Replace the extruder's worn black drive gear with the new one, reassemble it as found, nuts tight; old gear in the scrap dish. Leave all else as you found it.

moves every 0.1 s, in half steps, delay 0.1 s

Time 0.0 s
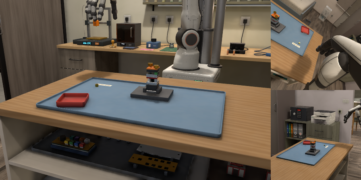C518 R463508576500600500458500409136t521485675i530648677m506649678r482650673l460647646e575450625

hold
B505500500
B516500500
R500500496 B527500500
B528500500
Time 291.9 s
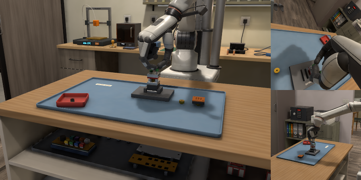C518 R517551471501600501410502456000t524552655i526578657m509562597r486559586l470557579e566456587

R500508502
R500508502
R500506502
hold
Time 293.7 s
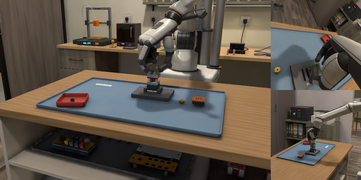C518 R518554471501600501410502456008t524546655i525588657m509562603r486557591l470556581e565456586

Rl500500502
Rl501499502
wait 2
R498486502
R498470502
R500450502
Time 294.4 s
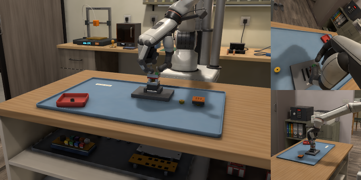C518 R518554471501600501410502456007t524546655i525588657m509561605r486557593l470555584e565456586

R500440502
R500444502
R500458504
R500480502
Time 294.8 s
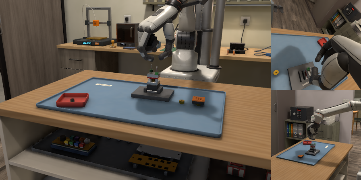C518 R517543471501600500410501456007t524546655i525588657m509561605r486557593l470555584e566455589

R500494502
hold
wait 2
Rt500495505i499506507m500500506
Rt500479517i497525519m499507531
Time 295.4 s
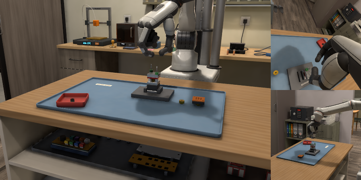C518 R517540471501600501410502456007t524546655i525588657m509561605r486557593l470555584e566455590

Rt500460522i504546521m497538561
Rt501452515i508549510m498571562
Rt499462503i507527501m499570536
Rt497481497i506513497m504548509
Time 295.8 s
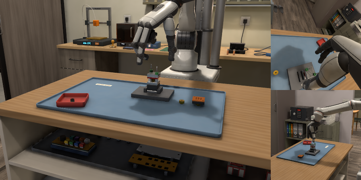C518 R517540471501600501410502456110t524498679i530642679m506615676r486557593l470555584e566455590

Rt497492498m503523500
Rt498496499
hold
R500496502t500506501i500497501m500497500
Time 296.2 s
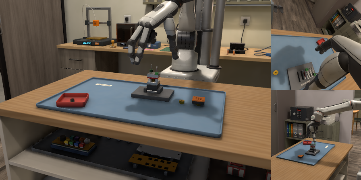C518 R517540471501600501410502456136t521485675i534649677m509649678r486557593l470555584e566455590

R506486499500496500500t500512501i500492501m500491500
R515478492498490500500t500516501i500489501m500488500
R536478480498480500500t500513500i500489500m500488500
R555482468498472500500t500512500i500489500m500488500
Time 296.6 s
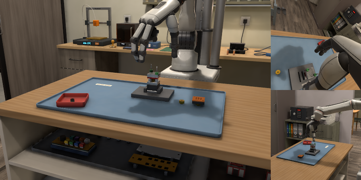C518 R519538470501600501412501453122t521497677i534640678m509641678r486557593l470555584e567454590

R566488463498468500500t500513500i500489500m500488500
R568496462498468500500t500515500i500489500m500488500
R568502461498468500500t500512500i500489500m500488500
R568508461498466500500t500510500i500489500m500488500
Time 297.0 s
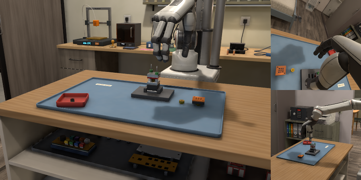C518 R535535461500600500427500432086t521516677i534624678m509623678r486557593l470555584e568455589

R566524463496464500500t500509500i500489500m500488500
R559540468496466498500t500508500i500488500m500488500
R546558475498466498500t500501500i500489500m500495500
R532568482496466498500t500501500i500494500m500495500
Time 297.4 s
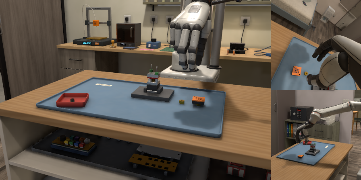C518 R548542452499600499447499415060t521527677i534608678m509607678r486557593l470555584e570456586

R519574490496468498500t500502500i500497500m500497500
R510574497496470498500t500499500m500499500
R504562500496478498500t500503499i500497499m500498499r499501499l500500499
R500542502498488498500t500502500i500499500m500499500r499500500l500500501
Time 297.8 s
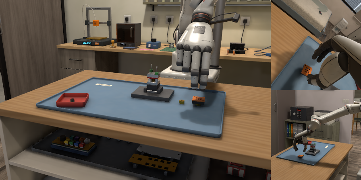C518 R552556450499600498467498406055t521527677i534604678m509604678r486557593l470555584e569458581

R498522504t500503500i500499500m500498500r500500499l500500499
Rt500502500i500499500r500501497l500501497
Rt499500500i500501500m500501500r500500501l501500500
Rm500501500r500500502
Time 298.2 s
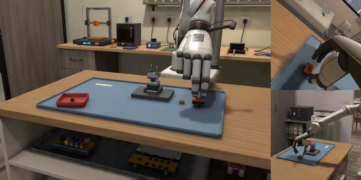C518 R553562450499600498472498404051t522530676i534602678m509603678r486557591l469556582e568458580

R498500502t500499500l500499502
R498514504
R498530504
R498538504
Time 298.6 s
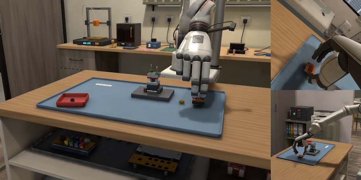C518 R552565450500600498472498404053t521529676i534603678m509604678r486557594l469555585e568459579

R500536504
R500520502
hold
hold
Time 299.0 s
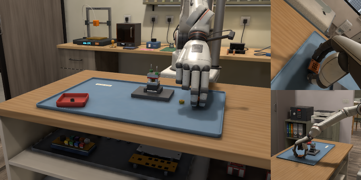C518 R552571450500600498472498404053t521529676i534603678m509604678r486557594l469555585e567460577

hold
Rt500502500i500497500m500497500
Rt500505500i500495500m500495500
Ri500495500m500495500
Rt500504500i500495500m500495500
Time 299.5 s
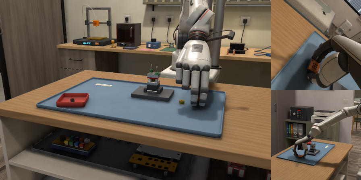C518 R552571450500600498472498404046t521532676i534600678m509600678r486557594l469555585e567460577

Rt500503500i500495500m500495500
Rt500503500i500495500m500495500
Rt500504500i500494500m500495500
Rt500499500i500499500m500499500
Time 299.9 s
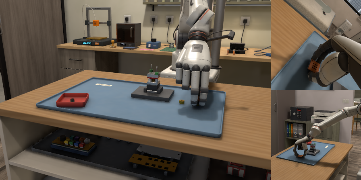C518 R552571450500600498472498404038t521535677i534594678m509594678r486557594l469555585e568460577

Rt500506499i500498499m500498499r500500499l501500499
Rt501513497i499495498m500496498r500500496l501501496
Rt501517496i499493498m500493497
Rr500500496l501501496
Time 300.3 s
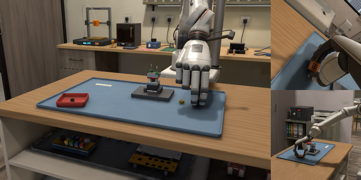C518 R552571450500600498472498404035t521537676i534593678m509593678r486557591l470556582e567460577

Rt501516497i499491498m500492498r500500496l501501496
Rr500500496
Rr500501496l500501497
Ri499492498r500501496l500501497
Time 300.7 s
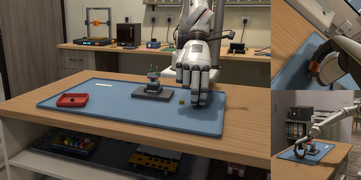C518 R552571450500600498472498404035t521537677i534592678m509593678r486557586l470557577e568460577

R498496502
R498488502r499501496l500501497
R500478502
R500456504
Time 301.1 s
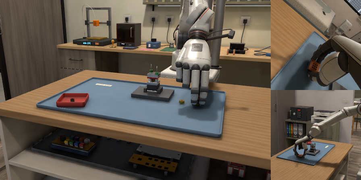C518 R552570450500600498472498404035t521537677i534593678m509593678r486558582l469558574e567460577

R496436504t502516496r500502499l500501499
R491416507500502500500
R483406514500504500500
R468406524r499502499
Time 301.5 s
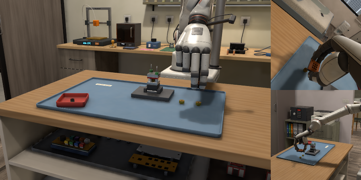C518 R551555451499600497471497404034t522537676i534593678m509593678r486560580l469560573e568457582

R451414535500502500500
R433436547
R421460555502502500500
R414482560
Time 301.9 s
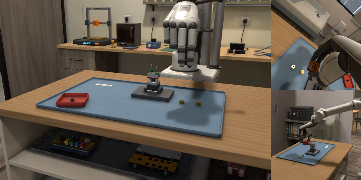C518 R542540458499600496469496405034t522537676i534593678m509593678r485561580l469560572e567454593

R414496560500502500500
R418506557500504500500
R425512552
R446520538502502502500
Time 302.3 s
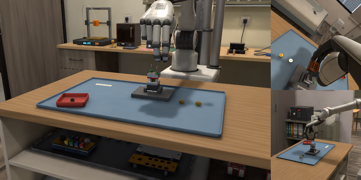C518 R524538470500600496468496405034t522537676i534593678m509593678r485561580l469560572e566452600

R472524521
R491518509
hold
hold
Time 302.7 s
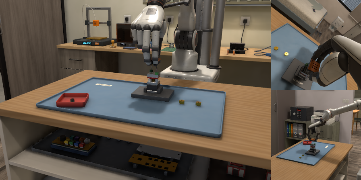C518 R516542475500600497467497406034t522537676i534593678m509593678r485561580l469560572e565452601

hold
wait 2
R502498502
hold
hold
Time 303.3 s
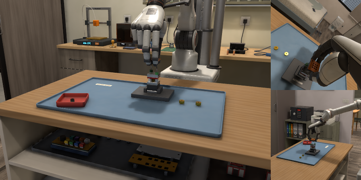C518 R516542476499600497467497406034t522537676i534593678m509593678r485561580l469560572e565452601

hold
R498500500
R498504498
R498506498500502500500
R500506500
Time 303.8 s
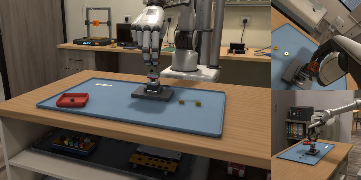C518 R516543475499600498467497406034t522537676i534593678m509593678r485561580l469560572e565452601

R500506502
hold
R500500502
R500500502
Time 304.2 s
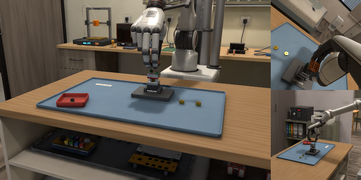C518 R516545475499600498466497406034t522537676i534593678m509593678r485561580l469560572e564452600

R500502502
R500504502
R500506502
R500506502
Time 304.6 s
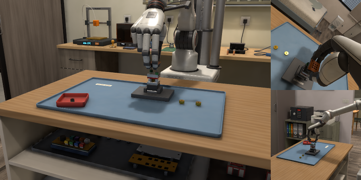C518 R516546475499600498466497406034t522537676i534593678m509593678r485561580l469560572e564452600

R500506502
R500504502
R500498502
hold
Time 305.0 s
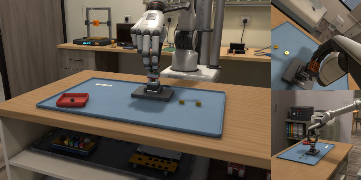C518 R516547475499600497466497406034t522537676i534593678m509593678r485561580l469560572e564452599

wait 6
R498500502
R498502502
hold
R500502502
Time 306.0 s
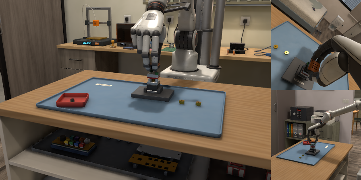C518 R515547475499600498466497406034t522537676i534593678m509593678r485561580l469560572e564452599

R500502502
R500504502
R500506502
R500508502t502516496i499493498m499492496
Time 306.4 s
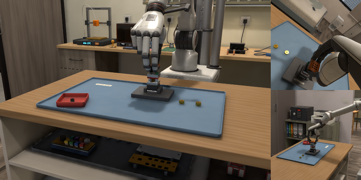C518 R516548475499600497466497406034t522537676i534593678m509593678r485561580l469560572e564452599

hold
R500502502
R500502502
R500502502
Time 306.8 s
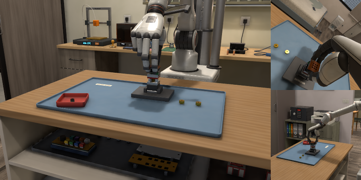C518 R516549475499600497466497406034t522537676i534593678m509592677r485561580l469560572e564453599

R500502502
hold
hold
hold
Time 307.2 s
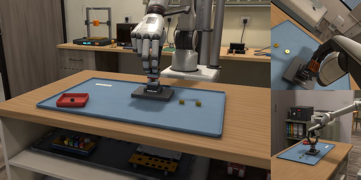C518 R516550475499600498466497406034t522537676i534593678m509592677r485561580l469560572e564453599

R500502502
R500504502
hold
hold
R500498502
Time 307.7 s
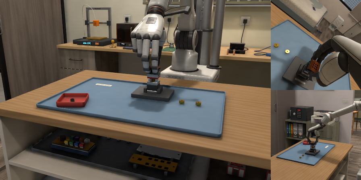C518 R516550475499600497466497406034t522537676i534593678m509592677r485561580l469560572e564453599

hold
hold
Rt501516496m500493498
Rt500510498i499495499m500496499
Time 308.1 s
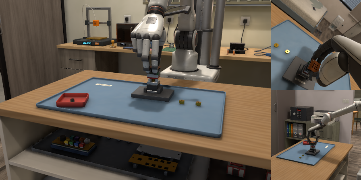C518 R516550475499600498466497406034t522537676i534593678m509593677r485561580l469560572e564453599

R500502502t500502500i500499500m500499500
Rt500499500i500501500m500501500
Rt500499500i500502500
Rt500498500i500502500m500502500
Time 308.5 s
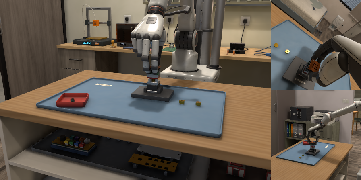C518 R516550475499600497466497406038t522535677i534594678m509594678r485561580l469560572e564453599

Rt500498500i500503500m500502500
Rt500493500i500508500m500508500r501498503l500498503
Rt500495500r501496505l500498504
Rm500506500r501498508l501497508
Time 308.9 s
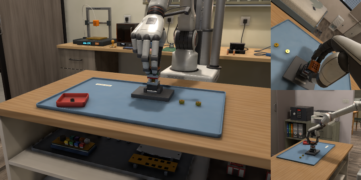C518 R516550475499600498466497406048t522531677i534600678m509600678r486559581l468558574e564453598

Rr500499505l500499505
Rl500501504
Rt499500500r499500503l501500502
R498496502l501500502
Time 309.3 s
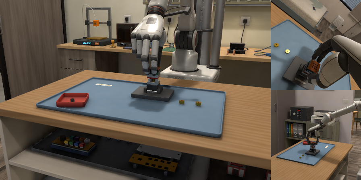C518 R516550475499600498466497406053t522529677i534603678m509603678r486558588l468557580e564453598

Rr500500503l501500502
Rr500500503l501499502
Rr500500503
hold
